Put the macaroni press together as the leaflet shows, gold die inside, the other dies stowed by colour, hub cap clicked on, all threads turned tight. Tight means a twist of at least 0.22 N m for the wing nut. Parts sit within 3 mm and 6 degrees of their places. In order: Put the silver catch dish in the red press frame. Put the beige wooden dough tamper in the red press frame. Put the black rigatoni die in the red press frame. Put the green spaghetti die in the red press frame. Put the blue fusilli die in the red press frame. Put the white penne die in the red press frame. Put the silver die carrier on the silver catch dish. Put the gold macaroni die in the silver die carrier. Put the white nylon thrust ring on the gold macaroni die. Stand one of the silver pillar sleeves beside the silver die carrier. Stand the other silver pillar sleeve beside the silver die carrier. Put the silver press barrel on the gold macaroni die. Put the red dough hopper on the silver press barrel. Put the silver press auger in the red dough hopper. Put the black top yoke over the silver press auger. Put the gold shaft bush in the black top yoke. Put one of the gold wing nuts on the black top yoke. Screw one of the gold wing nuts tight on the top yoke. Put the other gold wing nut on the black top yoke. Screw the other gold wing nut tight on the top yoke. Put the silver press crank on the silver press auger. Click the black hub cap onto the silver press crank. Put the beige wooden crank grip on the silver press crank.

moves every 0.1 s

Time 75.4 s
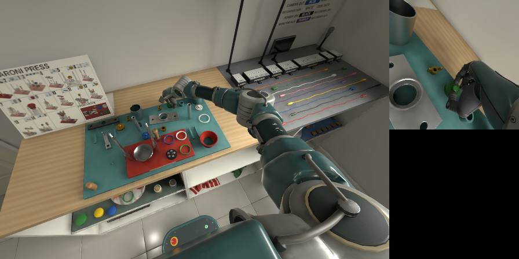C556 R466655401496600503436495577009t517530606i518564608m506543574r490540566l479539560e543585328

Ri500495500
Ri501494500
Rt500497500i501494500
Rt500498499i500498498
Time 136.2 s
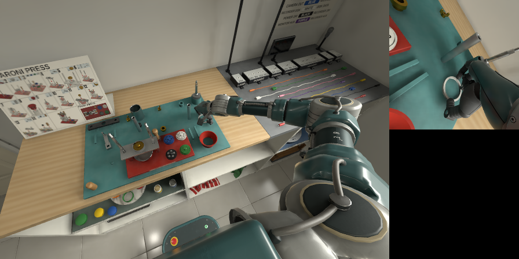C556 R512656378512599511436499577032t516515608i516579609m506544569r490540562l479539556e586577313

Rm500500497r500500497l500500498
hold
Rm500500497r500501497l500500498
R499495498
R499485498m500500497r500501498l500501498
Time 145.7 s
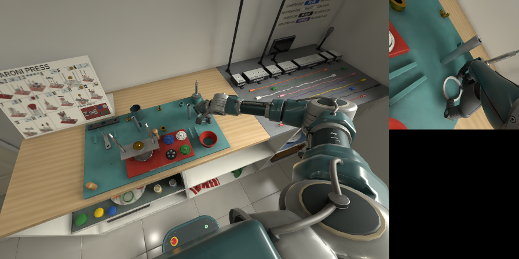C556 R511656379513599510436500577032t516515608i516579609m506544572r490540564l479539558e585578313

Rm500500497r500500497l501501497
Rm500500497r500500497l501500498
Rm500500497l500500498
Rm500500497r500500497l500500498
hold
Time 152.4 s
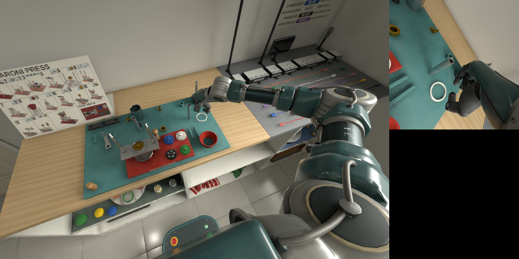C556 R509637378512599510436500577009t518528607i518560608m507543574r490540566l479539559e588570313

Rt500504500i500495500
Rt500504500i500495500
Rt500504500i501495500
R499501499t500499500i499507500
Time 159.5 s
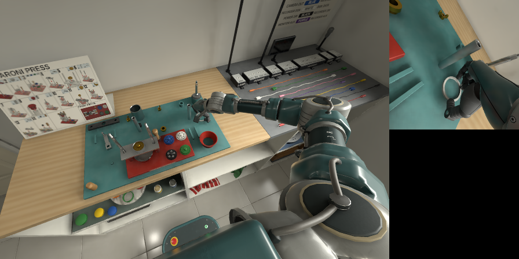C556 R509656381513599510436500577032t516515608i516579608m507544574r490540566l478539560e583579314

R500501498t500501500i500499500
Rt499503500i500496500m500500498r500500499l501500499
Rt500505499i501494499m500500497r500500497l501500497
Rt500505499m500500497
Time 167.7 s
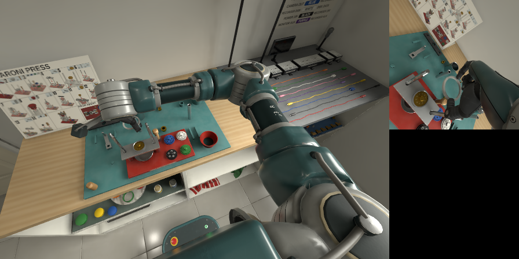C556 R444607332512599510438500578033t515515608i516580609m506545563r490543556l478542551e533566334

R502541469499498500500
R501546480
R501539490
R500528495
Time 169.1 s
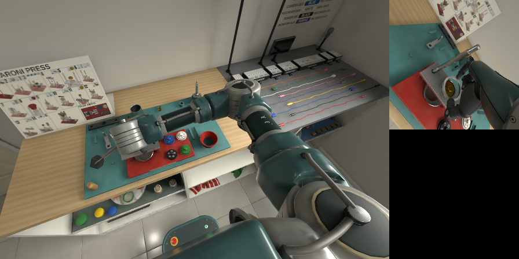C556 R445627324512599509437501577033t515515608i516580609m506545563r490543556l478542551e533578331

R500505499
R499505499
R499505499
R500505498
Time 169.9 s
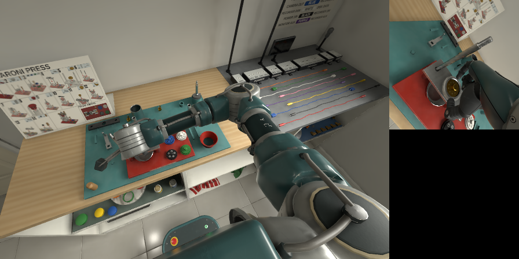C556 R445632324512599509437501577033t515515608i516580609m506545563r490543556l478542551e533580330

R499505499
R500504499
hold
R500502499
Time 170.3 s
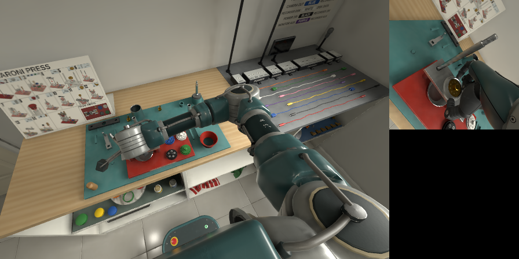C556 R445633325512599510437500577033t515515608i516580609m506545563r490543556l478542551e533581330

R499500499
hold
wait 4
Rt500503500i500496499
R500500499t500501500i500499500
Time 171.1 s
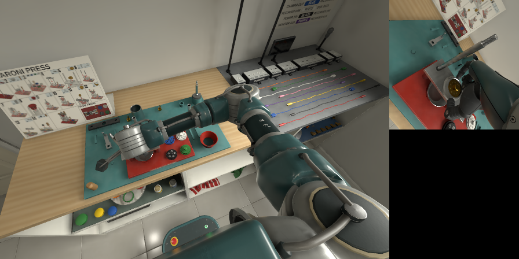C556 R445633324512599509437500577033t515515608i515580609m506545563r490543556l478542551e533581330

Rt500499501i500501501
Rt500498502i500502503
Rt500497504i500503505
Rt500497504i500503505
Rt500495508i500504509m500499503r500498502l500499502
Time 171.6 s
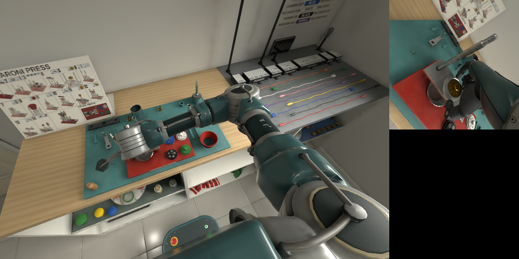C556 R445633325512599509437501577037t515512612i515583614m506545563r490543556l478542551e533581330

Rt499495509i500502507m500498507r500499504l500499503
Rt499495507i500503505m500498507r500497505l501497504
Rt500498503m500500506r500499506l501499505
R500499498m500500505
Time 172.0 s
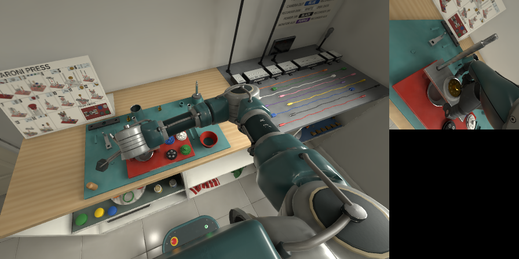C556 R445633325512599509437501577044t514506621i515588621m506543570r490540561l478539555e533581330

R500498498r500501503l500500503
Rm500500502r500500502
R499499499r500500502l500500502
R499497499
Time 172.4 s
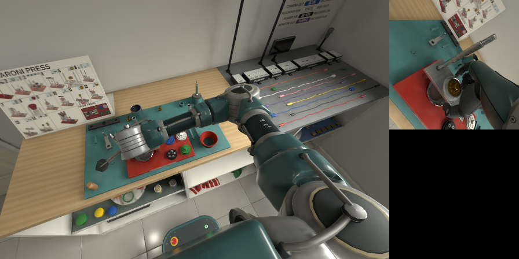C556 R445633324512599509437501577044t515506621i515588622m506543574r490540565l478539558e533581330

R499492499r500500501
R498486502500499501500t500503496i500495493
R496479510499498502500t501509487i501490486
R492478520497497504500t501511486i501489487
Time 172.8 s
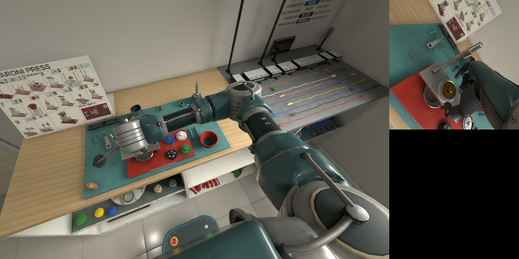C556 R444627326511599509436500577037t515511616i516581614m506543574r490540566l478539559e534578331

R487484533495495507500t501510490i501490493
R484492542494494509500t501509497i501490499e517494502
R483499546493493511500t501504499i501495500e513498500
R482503546493493511500t500502500i500496500e508501499
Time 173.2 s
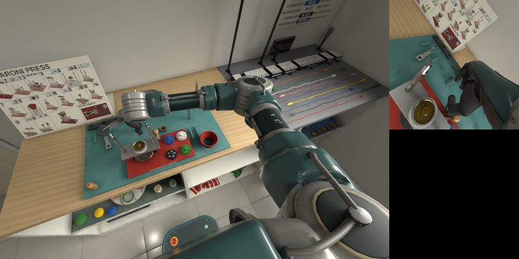C556 R439623340501600502430499572020t516522607i517570608m506543574r490540566l478539559e539575332

R483506544493494510500
R486509538494495509500t500501500i500499500
R490512525496496506500t501504500
R494512513498498504500t500501499i500497499
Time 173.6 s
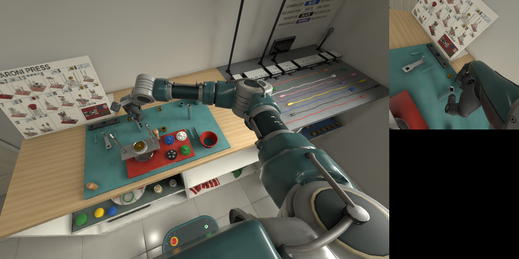C556 R433626357488599492425496566017t517523607i517568608m506543574r490540566l478539559e539577331

R497507504t500501500i500499500
hold
Rt501502500i500501500
Ri500501500
Rt500501500
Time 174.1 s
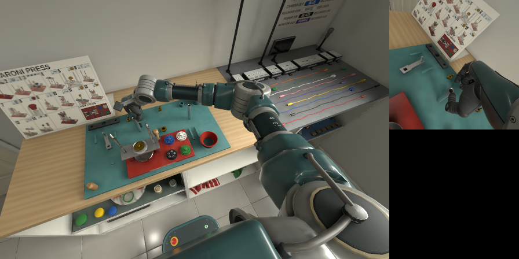C556 R431629360485598490424495565014t518526606i517567607m506543574r490540566l478539559e538579330

Rt500501500i500499500
R499505498t500502500
R499511498t500501500
R500516499t500502500i500498500
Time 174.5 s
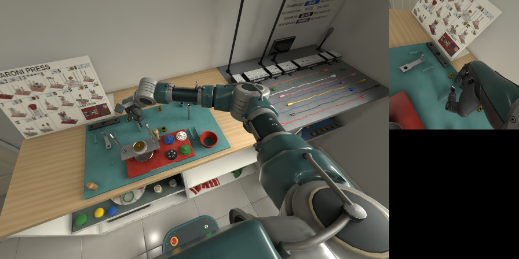C556 R431632360485598490424495565012t517528606i517566607m506543574r490540566l478539559e538580330

R500518499t499500500i500499500
R500514499t500501500
R499507499t500499500
R499502499500500500500
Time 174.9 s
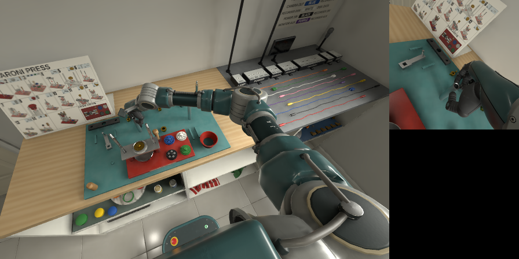C556 R431637360485598490424495565012t517528606i517566607m506543574r490540566l478539559e538583329

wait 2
Rt500501500i500499500
Rt500505500i500495500
hold
Ri500495500
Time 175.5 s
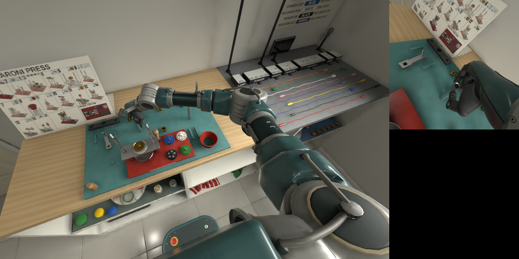C556 R431637360485598490424495565007t517531606i518562608m506543574r490540566l478539559e538583329

Rt500502500i500495500
Rt500499499i500498499
Rt501502498i501497498m500500498r500500498l501500498
Rt501505497i501495497m500500497r500500497
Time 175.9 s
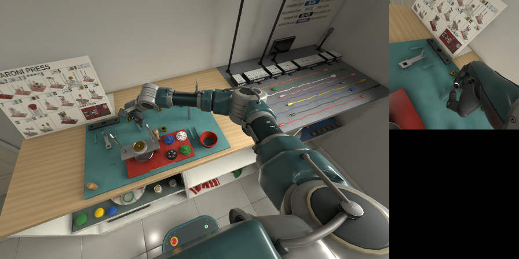C556 R431637360485598490424495565006t517531606i518560608m506543574r490540565l479539559e538583329

Rm500500497l501500497
Rt500507497i501493497m500500497r500500497
Rm500500497r500500497l501500498
Ri501492497m500500497r500500497l500500498
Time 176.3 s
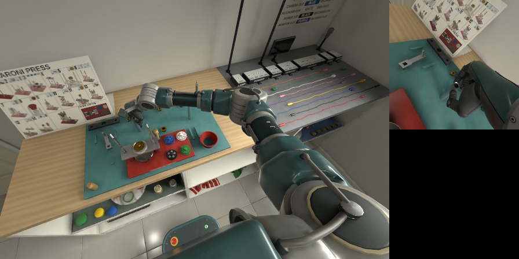C556 R431637360485598490424495565004t518533606i518560608m506543569r490540562l479539556e538583329

Rm500500497r500500497l500500498
Rt501507497m500500497l500500498
R500494498m500500497r500501497l500501498
R500486498m500500497l500501498
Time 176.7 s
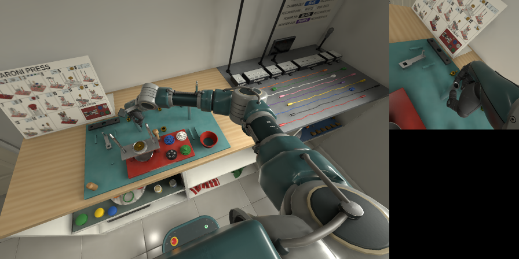C556 R432636360485598490424495565004t518533606i518559608m506544565r491540558l479540553e538582329

R499477499e501487505
R499472499m500501498r499501499l500501499
R500465496
R500457492
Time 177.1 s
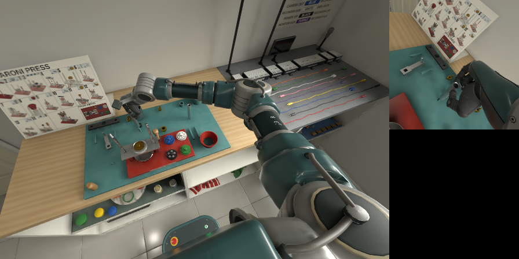C556 R432625359485598490424495565004t518533606i518559608m506544563r490542557l478541552e539576331

R499451485m500501500r500501499l500501499
R499450478e500475506
R499452472
R499454467
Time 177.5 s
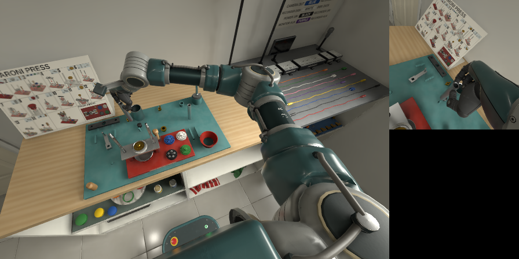C556 R431604351485598491424495565005t518533606i518559608m506545563r490542556l478542551e540567333

R499457463
R499458461
R499460459e492479502
R499462458e492476502
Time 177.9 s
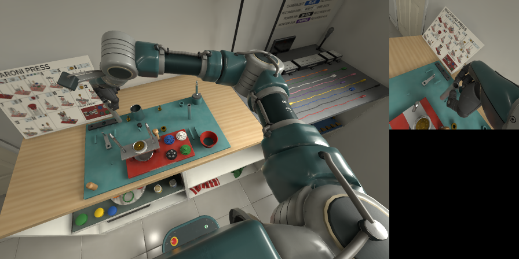C556 R431586336485598491424495565005t518533606i518559608m506545563r490542556l478542551e538559335

R499470459
R500478462
R500492472
R499505484
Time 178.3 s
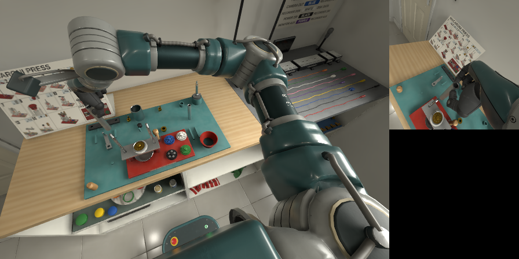C556 R431577321485598491424494565005t518533606i518559608m506545563r490542556l478542551e534552335

R499508493
R499504497
hold
hold
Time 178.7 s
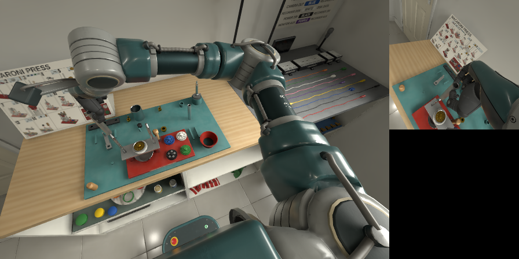C556 R431579319485598490424495565005t518533606i518559608m506545563r490542556l478542551e533554335

hold
R500501499499500501500
R500502500498500502500
R501503500498500501500
R500504499
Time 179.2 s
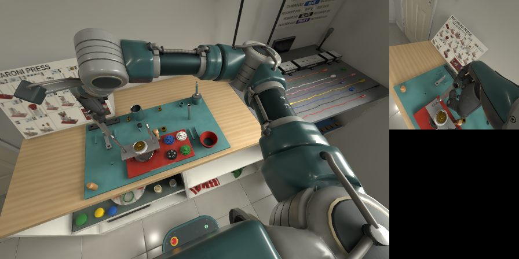C556 R431580320483598488424495565005t518533606i518559608m506545563r490542556l478542551e534555335

R499505498
R499505498
R500505498
R500505499
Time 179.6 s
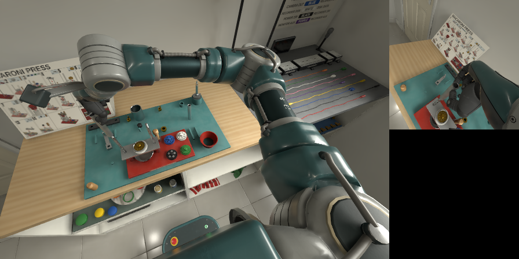C556 R431582319484598488424495565005t518533606i518559608m506545563r490542556l478542551e535556335

R499505499
R499505498
R499504498
R500504498
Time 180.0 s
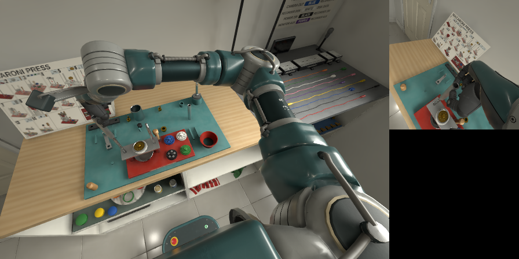C556 R431584319484598488424495565005t518533606i518559608m506545563r490542556l478542551e535558335

R500505499
R499505499
R499503498
R499501498t500507496i502492495r500501500
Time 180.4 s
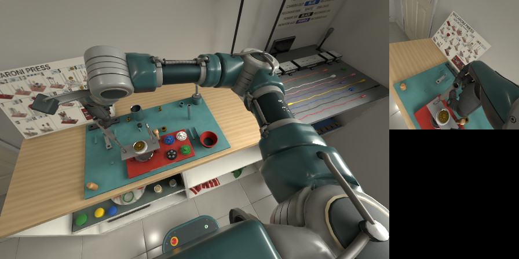C556 R431586320484598488424495565005t518533607i518559608m506545563r490542556l478542551e535559335

hold
hold
R500507499
R500516499
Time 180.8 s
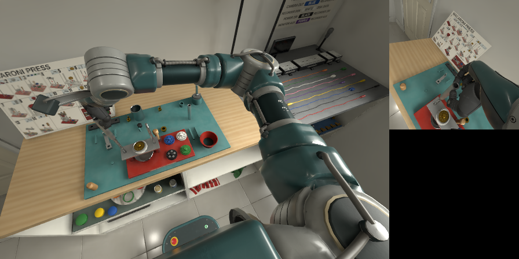C556 R431587320484598488424495565005t517533606i519559608m506545563r490543556l478542551e535560335

R500525499
R499531498500500501500e505517498
R499535498e505519497
R500536499e506518497
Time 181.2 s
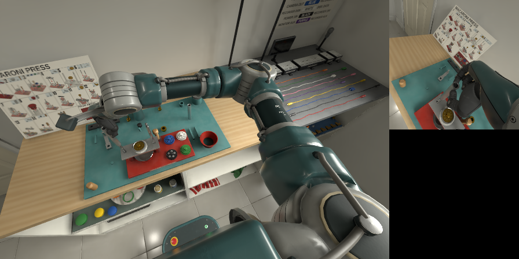C556 R431600320483598488424495565005t517533606i519560608m506545563r490543556l478542551e537566334

R500534499e504519496
R500530498
R500521498
R500512498
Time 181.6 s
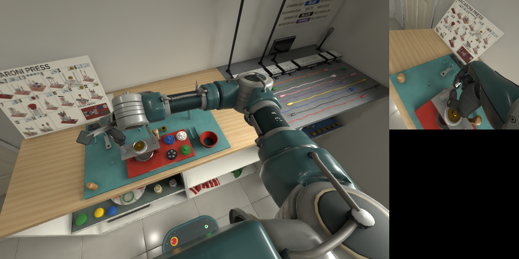C556 R431612320483598488424495565005t517533606i519560608m506545563r490543556l478542551e538573332

hold
hold
hold
Rt500503499i500495498
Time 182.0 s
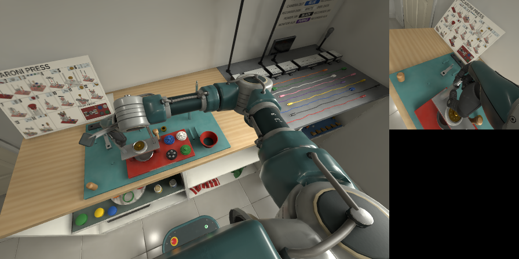C556 R431613320483598488425495565005t517533606i519560608m506545563r490543556l478542551e538574332

Rt501500500i500499500
Rt500499500i500501500
Rt500498500i500502500
Rt500497500i500502500
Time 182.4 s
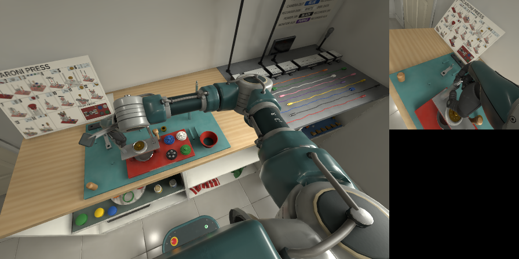C556 R431613320483598488424495565007t517531606i518562608m506545563r490543556l478542551e538574332

Rt500497500i500502500
Rt500495500i500506499m500499504r500498504l500498503
Ri499505499m500498507r500499503l500499503
Rm500498507r500498507l501498506
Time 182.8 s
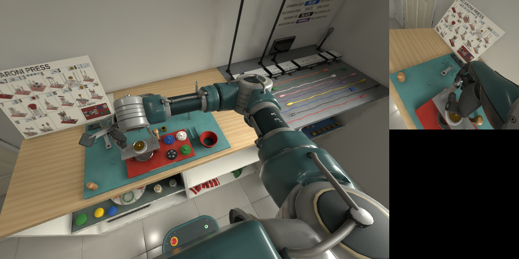C556 R431613320483598488424495565014t517526606i518568608m506543568r490542559l478541553e538574332

Ri499500500m500500506l501499503
Rm500500504r500500504l500500503
R499499499m500500503r500500502l500500502
R499496499r500500502
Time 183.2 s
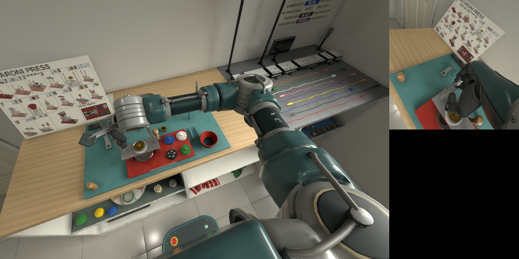C556 R431613320483598488424495565014t517526606i517567608m506543573r490541564l478540558e538574332

R499490499
R502483504l500500501
R506476514
R512476526500500499500
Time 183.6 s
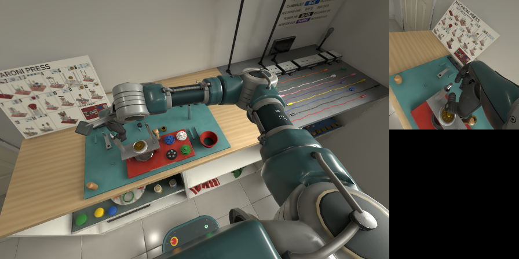C556 R433605324483598488424495565014t517526606i517567608m506543574r490541565l478540559e540570333

R516482537r500499501l501499501
R519490544
R520495546e526491498
R522500545501500500500
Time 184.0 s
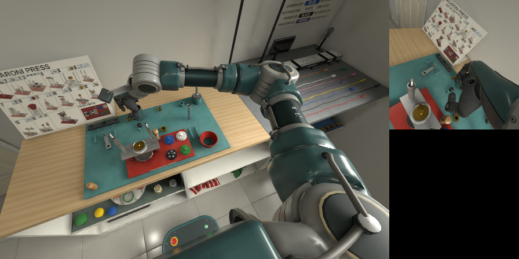C556 R441601343484598488424495565014t517526606i517567608m506543574r490540566l479539560e550565333

R524503543
R528507539
R532510537
R535513533
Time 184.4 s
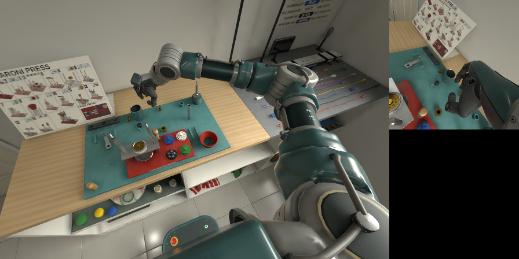C556 R455605360484598488424495565014t517526606i517567608m506543574r490540566l479539560e560566330

R537516529501500499500
R539519524e527503489
R540521520e527503488
R541522518e528503486
